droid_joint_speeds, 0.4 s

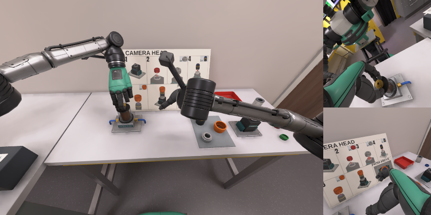R joints 77 40 -69 134 30 -102 134, 482 -48 157, 44 46 -77, 71 -70 -1, 84, tips 15 -3 125, 24 96 125, 6 96 125, -10 40 66, -22 39 60. L joints 105 27 -96 63 126 -114 -126, 502 151 127, 0 0 -100, 98 21 0, 24, tips 15 -23 124, 24 -60 126, 7 -64 125, -10 -40 66, -21 -39 59. Torso joints 223. Base. Head -2 34. Camera 153 -2 428, 73 -2 -68, -3 -100 0

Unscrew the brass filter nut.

[0.00, 0.00, 0.00, 0.00, 0.00, 0.00, 0.00, 0.13, 0.000, 0.000, 0.000, 0.000, 0.000, 0.000, 0.000, 0.000, 0.000, 0.000, 0.000, 0.000, 0.000, 0.000, 0.000, 0.01, 0.50, 0.03, 0.44, 0.28, 0.78, 1.24, 0.99, 0.002, -0.037, -0.012, -0.004, 0.024, -0.008, 0.000, 0.022, -0.010, 0.000, 0.000, -0.011, 0.001, 0.000, -0.006, 0.000, 0.000, 0.000, 0.000, 0.00, 0.00]
